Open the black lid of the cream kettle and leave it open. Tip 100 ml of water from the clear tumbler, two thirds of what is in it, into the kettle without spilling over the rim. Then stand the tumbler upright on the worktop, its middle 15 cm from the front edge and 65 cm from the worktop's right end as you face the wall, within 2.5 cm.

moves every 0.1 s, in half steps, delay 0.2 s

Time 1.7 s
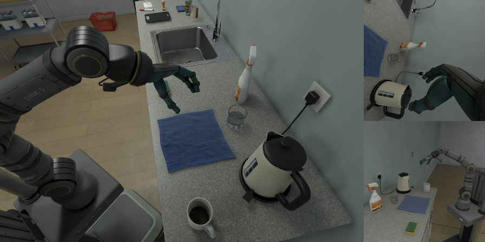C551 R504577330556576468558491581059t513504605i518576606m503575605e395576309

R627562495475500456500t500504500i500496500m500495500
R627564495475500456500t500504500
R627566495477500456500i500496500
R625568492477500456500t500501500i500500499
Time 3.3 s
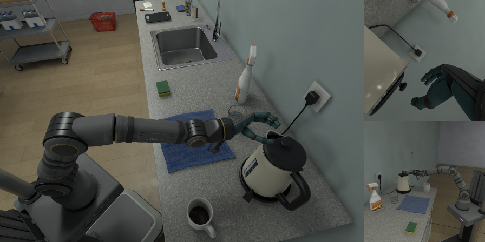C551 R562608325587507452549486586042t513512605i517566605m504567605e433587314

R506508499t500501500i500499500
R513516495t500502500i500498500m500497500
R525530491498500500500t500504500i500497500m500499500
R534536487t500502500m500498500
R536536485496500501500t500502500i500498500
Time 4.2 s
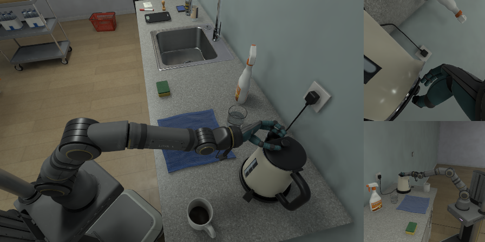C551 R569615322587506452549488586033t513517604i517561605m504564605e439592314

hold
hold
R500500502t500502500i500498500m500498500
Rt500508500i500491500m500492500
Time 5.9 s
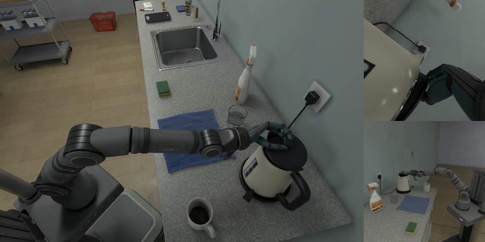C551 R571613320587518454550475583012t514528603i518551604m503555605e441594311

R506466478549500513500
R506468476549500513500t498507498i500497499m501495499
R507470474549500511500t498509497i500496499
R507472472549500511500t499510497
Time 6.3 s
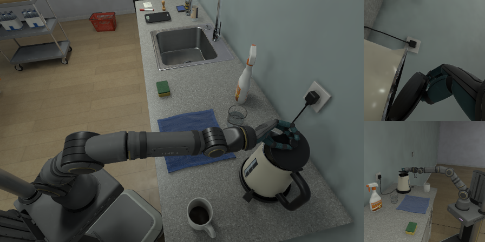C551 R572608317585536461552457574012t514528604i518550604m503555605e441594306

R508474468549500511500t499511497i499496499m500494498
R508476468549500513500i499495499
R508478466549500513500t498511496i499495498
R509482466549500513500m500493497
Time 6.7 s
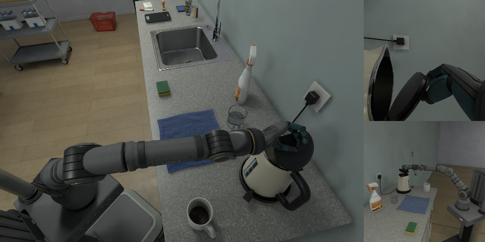C551 R573604312582551473556442559011t514528604i518549604m504554605e443597300

R509484466549500513500
R509486464549500511500
R507490464549500511500
R507492464547500511500
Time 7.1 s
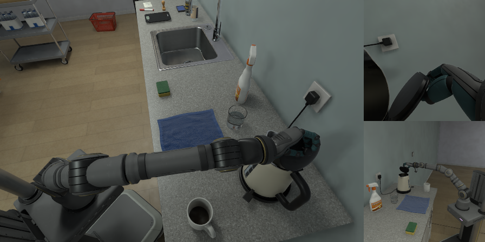C551 R575602307577562489561432541011t514528604i517549604m503554605e445601296

R508494468543500510500
R507496472538500509500
R504498479530500506500
R503498485521500504500t498509497i500497499m501495498
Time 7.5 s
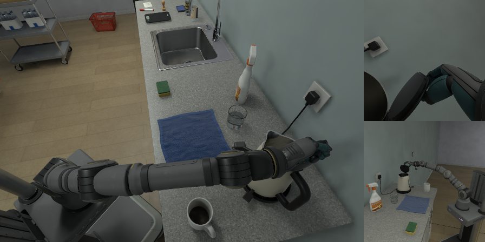C551 R576601302573568506565427522011t514528604i517549604m503554605e449606294

Rt499503500i500499500m500498500
R499498496504500501500t500499500i500501500m500501500
Rt500499500i500502500m500501500
Rt500499500i500502500m500502500
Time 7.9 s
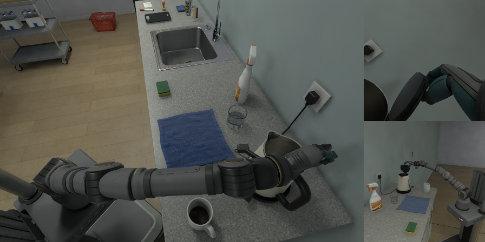C551 R576601300572568514567427514012t514527604i517549604m503554605e451610294

Rt500498500i500503500m500503500
Rt499494500i500507501m500506500
R500500502t499488500i500513501m500508500
Rt498487500i500514501
Rt499493500
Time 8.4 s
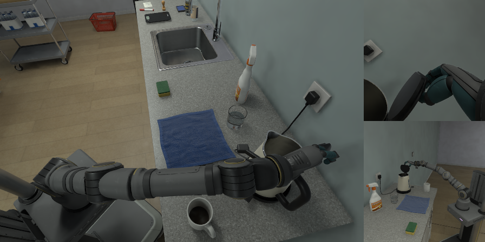C551 R576601300571569515567427513022t514522604i518555605m503559605e451610294

Rt499498500i500503500
Rt500501500i500499500
hold
Rt500501500m501500500
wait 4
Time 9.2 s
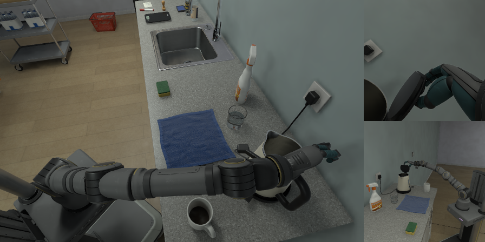C551 R576601300571569514567427514037t513514604i517564605m504564605e451610294

R500498502
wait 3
R494492499t500497500i500503500m500503500
R485484497
R472470493t500493500i500507500m500507500
R460458496t500498500i500502500m500502500
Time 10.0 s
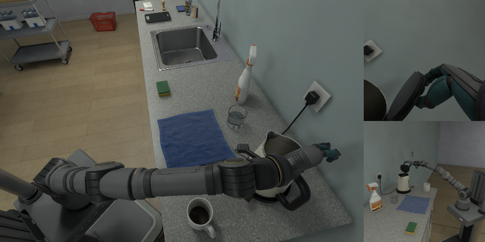C551 R576601300571569514567427514038t513514604i517565605m504564605e451610294

R445448513498498498500t500493500i500506500m500506500
R436448539491494498500t500498500i500501500m500502500
R438466578483490497500t500493500i500507500m500507500
R448490608473484495500t500498500i500502500m500502500
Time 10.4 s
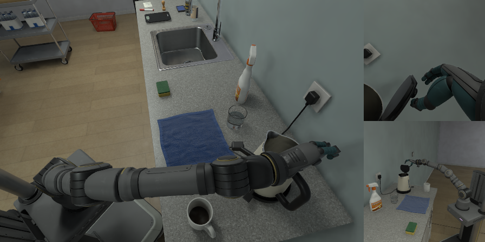C551 R571595299572568514567427514048t513509605i518570605m504569605e445603291

R459514624464480493500t500493500i500507500m500507500
R466530627460478492500t500497500i500502500m500502500
R471538620457478490500t500492500i500507500m500507500
R471542612457476490500t500497500i500502500m500503500
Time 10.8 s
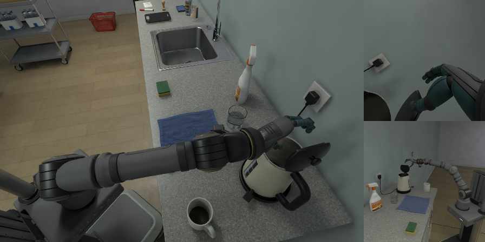C551 R562592313573568511563428528058t512504605i518575605m504574605e435593291

R473544603458476492500t500493500i500507500m500508500
R472546597458476492500t500491499i500509499m500510500
R472548595458476492500i500509499
R472550593457476490500
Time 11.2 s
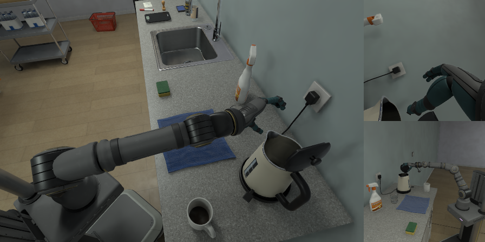C551 R557598331575566504554434552070t512498605i518580606m504581606e433590294

R472552587457476490500
R470552585457476490500
R470554583457476490500
R466558584457476490500
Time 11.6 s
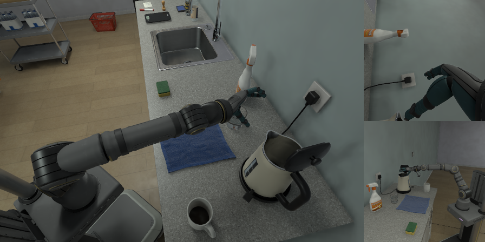C551 R552606346579562499543447573081t512490603i518588605m504589606e433589297

R464562585458476492500
R462566585458478492500
R460572587458478492500
R458578588459478490500
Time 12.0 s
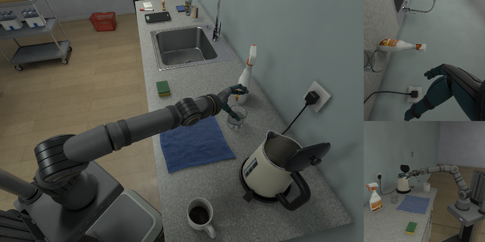C551 R547615360582556495529465589081t512490603i518588605m504589606e434589301

R458586586462478491500
R461590579464480493500
R468588567470484494500
R480580553479488496500
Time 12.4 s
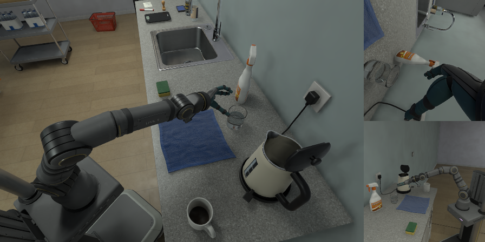C551 R541628374586551493516485598081t512490603i518588605m504589606e433588310

R494562534487494498500
R503546518494496499500
R505526507
hold
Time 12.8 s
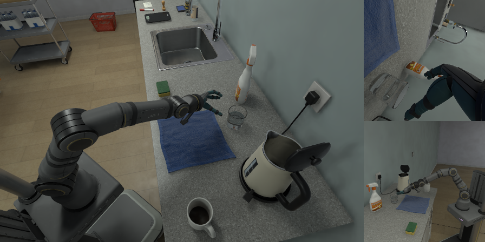C551 R537641383588547493508499600081t512490603i518588605m504589606e434589319

hold
hold
hold
R500500500
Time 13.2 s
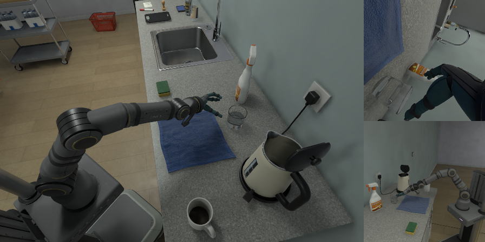C551 R537644384588547494507500600081t512490603i518588605m504589606e436590320

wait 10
R502502500
R504506501
R510516500
R518530498
R528544497
R536554497
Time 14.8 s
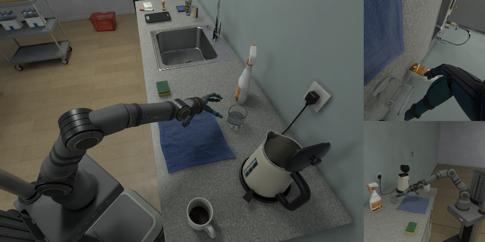C551 R538646384588547494507500600081t512490603i518588605m504589606e436591320

R542556496500502500500
R546554495
R550550496
R548542497
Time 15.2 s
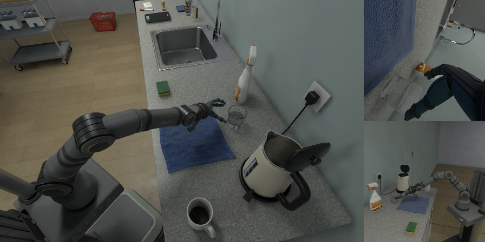C551 R544654384588547493508500600081t512490603i518588605m504589606e442596321

R546534495
R540522496
R534516497
R526510499
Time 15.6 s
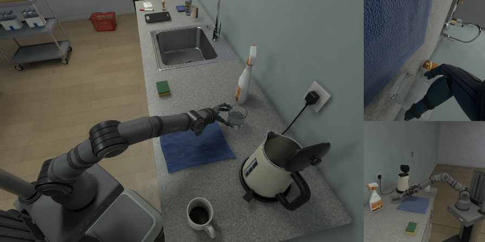C551 R552661383588547493508500600081t512490603i518588605m504589606e449604321

R520508496
R512504498
hold
hold
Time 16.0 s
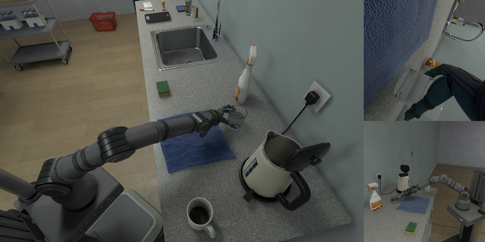C551 R556663383588547493508500600081t512490603i518588605m504589606e453610320

Rt500507501i500497501m500498500
Rt500509501i500495500m500492499
Rm500489500
Rt500503501i500501500m500501500
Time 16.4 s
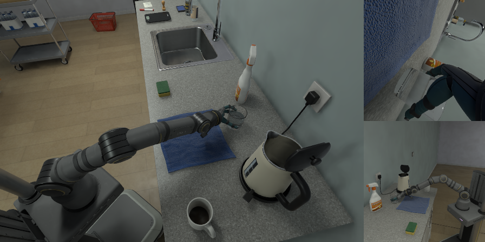C551 R557663383588547493508500600081t512493604i518586605m504588605e453611320

Rt501510502i500498501m500501501
Rt501525501i500490502m500498501
Rt502537497i499479502m500490500
Rt502533497i499477502m500490500
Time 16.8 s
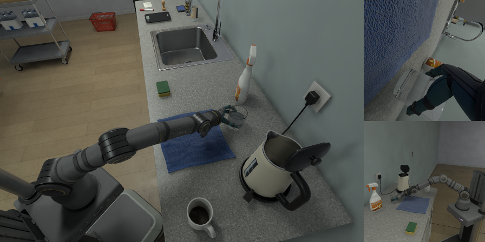C551 R557663382588547493508500600073t513499605i518583606m504585606e453611320

Ri499476502m500489500
R500492502
R500484500t502532496m500489500
R500470500
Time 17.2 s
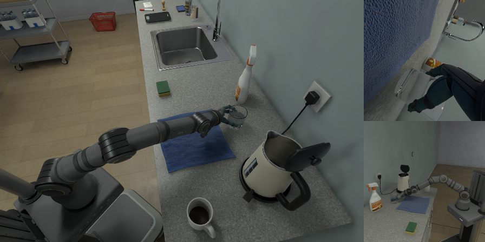C551 R557663383588547493508500600068t513502605i518582606m504583606e453611320

R500458500
R500458500
R498464500
Rt499532497
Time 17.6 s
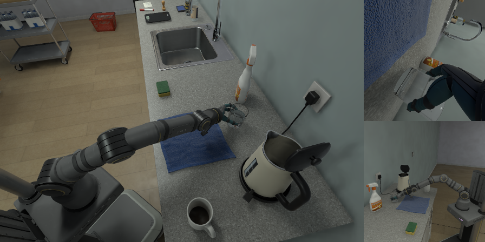C551 R557659383588547493508500600068t514502605i518582606m504583606e453609319

hold
hold
hold
Rt498533496
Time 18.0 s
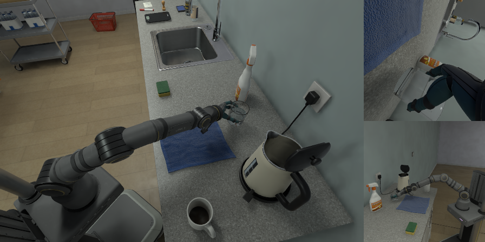C551 R557656383588547493508500600068t514502605i518582606m504583606e452608319

hold
hold
R498496498
hold
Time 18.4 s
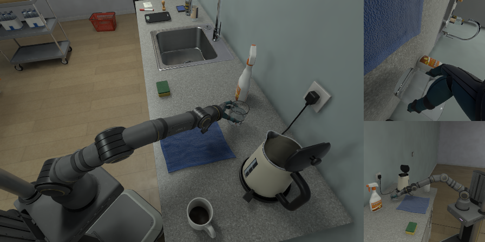C551 R557656383588547493508500600068t513502605i518582606m504583606e452608319

hold
hold
R500490500
R500480500
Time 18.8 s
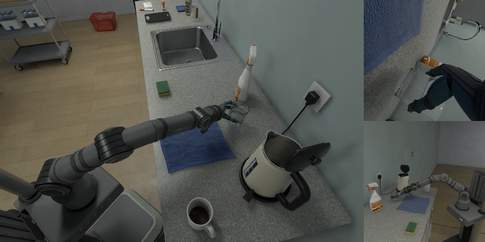C551 R557655383588547493508500600068t513502605i518582606m504583606e452608319

R500464498
R500446498500502498500
R503426493499504496500
R504410489497508496500
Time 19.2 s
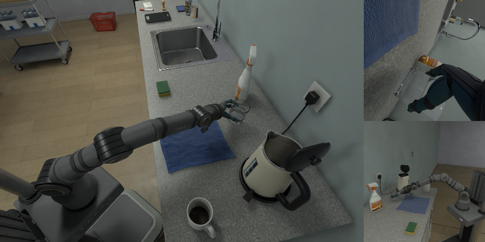C551 R557652383588547493508500600068t513502605i518582606m504583606e452607318

R507394482497512496500
R508386476497516496500
R509380466499520496500
R511382453499522496500
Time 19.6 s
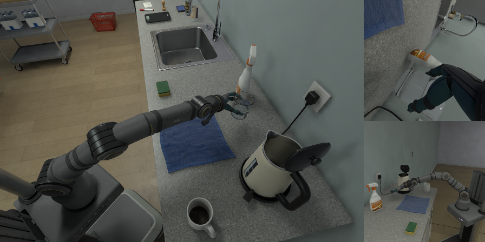C551 R558638380588545488513501599068t513502605i518582606m504583606e449603319

R515390440500524498500
R516400427502526500500
R520412415509524502500
R520422406515524505500
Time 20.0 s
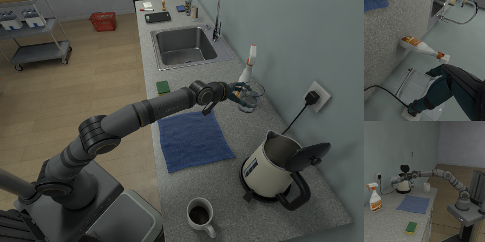C551 R560620372587544477525501597068t513502605i518582606m504583606e445599321

R522436404526520509500
R521448408535518511500
R518462415541514512500
R517472421543512512500
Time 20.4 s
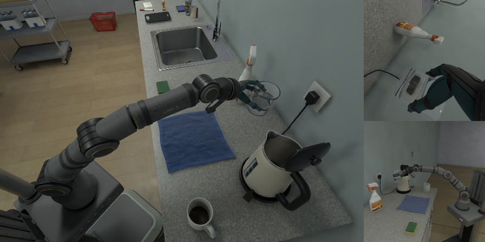C551 R563608357582550471537493593068t513502605i518582606m504583606e444598319

R516480426545508511500
R515484430545506510500
R512488436543502510500
R509490441540502508500
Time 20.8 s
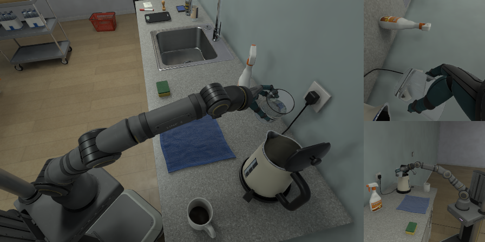C551 R566604345576562479544474586068t512501605i518582607m504583606e447600312

R507494454534500508500
R507494462527500505500
R505496475519500504500
R503496483513500504500
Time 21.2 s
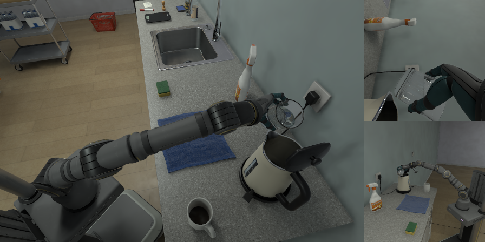C551 R567604336572569493547459578068t512501605i518581607m504583606e448602305

R500496490
R499496496
hold
hold
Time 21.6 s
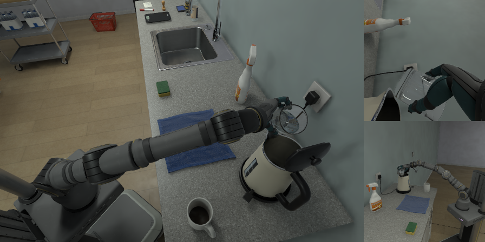C551 R568603333571570498547454575068t512501605i518581607m504583606e450605303

hold
Rt502533496
hold
R496496503
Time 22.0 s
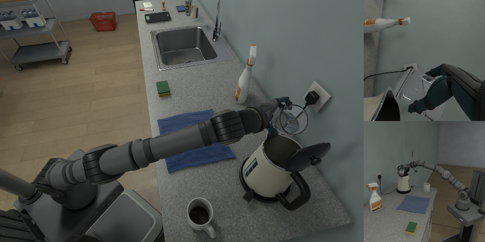C551 R568603333571570498547454575068t512501605i518581607m504583606e450605303

hold
hold
hold
hold
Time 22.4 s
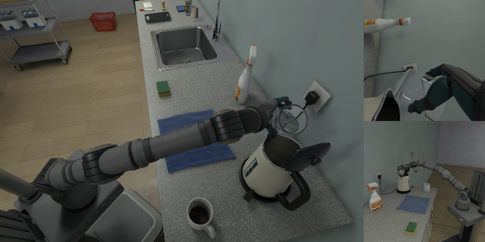C551 R568603333571570498547454575068t512501605i518581607m504582606e450604303

hold
hold
hold
hold
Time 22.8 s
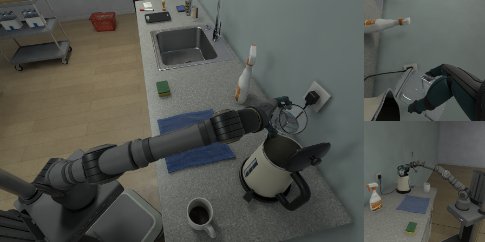C551 R568603333571570498547454575068t512501605i518581607m504582606e450604303

hold
R498498500509502502500t503533497i499479501
R498500500517502505500
R500500500528502507500
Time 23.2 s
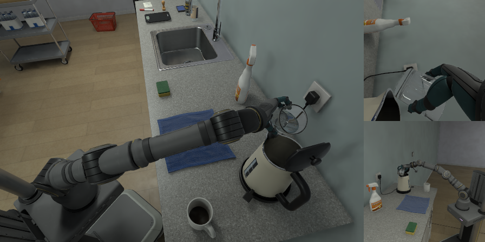C551 R568603333571570498547454575068t512501605i518581607m504582606e450604303

R500502498534502508500
R500502498538502509500
R499502496538502509500
R499502494538500509500
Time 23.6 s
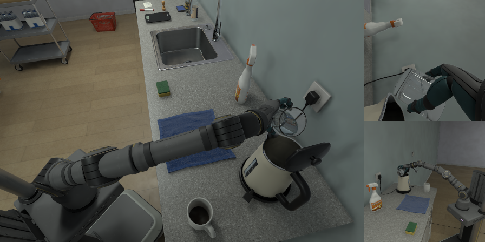C551 R568604333568573508550445567068t513500605i518580607m504582606e450605302

R499502494538500509500
R501502494536500509500
R501500494534500508500
R499500494530500508500
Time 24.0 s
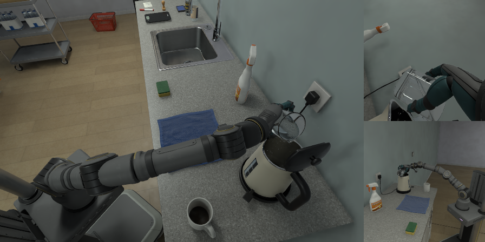C551 R568605333565572524554435553068t513500605i518580607m504582606e450606298

R499498494528500507500t500535496m500492500
R499498494521500504500
R501498496517500503500
R500498498513500502500
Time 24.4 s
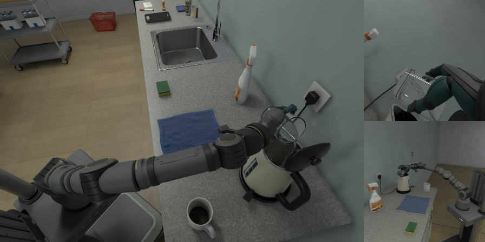C551 R568605332561570536557429541068t513500605i518580607m504582606e450608295

R500496500509500502500
R498496500
Rt503534496m500491500
hold
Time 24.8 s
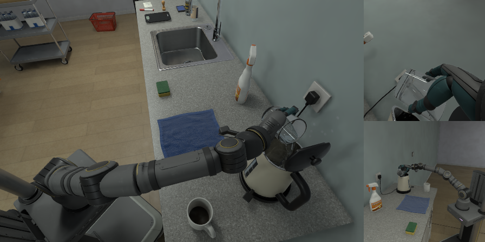C551 R568605332561568541558427536068t511501605i518580607m504582606e450609293

hold
R498498502496500499500
R497498505489500496500
R497498507478500494500
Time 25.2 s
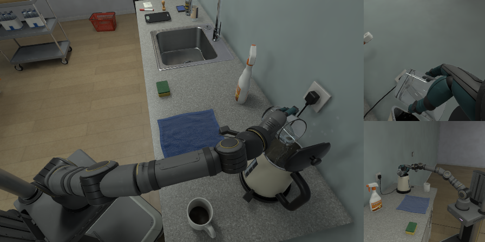C551 R568605332560568541558427536068t511501605i518580607m504582606e450609293

R496496511468500492500
R496494511459500490500t504534497
R496492513455500489500
R490484522453500489500
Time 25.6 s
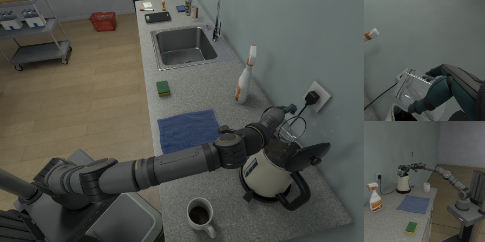C551 R568605333563571532556430545068t512501605i518580607m504582606e450608295

R484480534453500489500
R472480554451500489500
R463488569451500489500
R452498577453498489500
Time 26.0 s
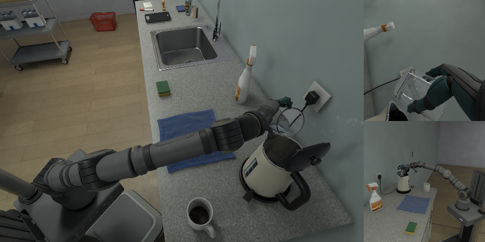C551 R567604336567573513552441562068t513500605i518580607m504582606e449604299

R446506580453494487500
R442516579455490487500
R437522582455486487500
R432526581456482486500
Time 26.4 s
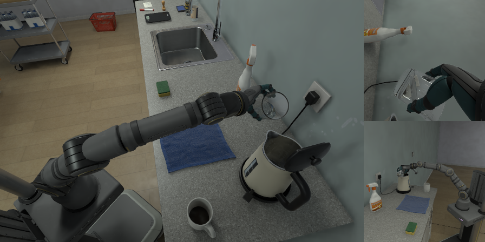C551 R560603347572569495547457577068t514501605i518580607m504582606e442595305

R429530583456480486500
R425534584458478486500t500534496
R421540585460474485500
R415546588464472485500
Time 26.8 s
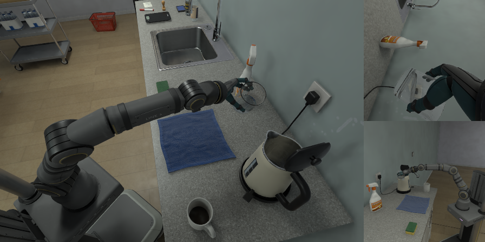C551 R549608360578561486536474590068t514501605i518581607m504582606e434588310

R410550589468468484500
R406552592475466485500
R406554592481464487500
R406556592488464492500t499533496
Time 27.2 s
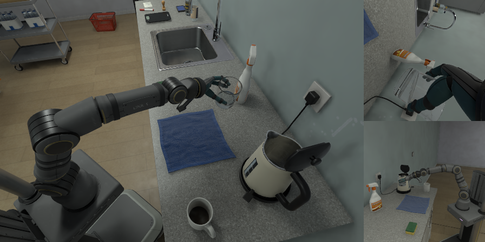C551 R536615375586550488519491598068t514501605i518581606m504582606e426583314

R406558590493464495500
R407560588498466498500
R409564585498466500500
R410570583500468500500
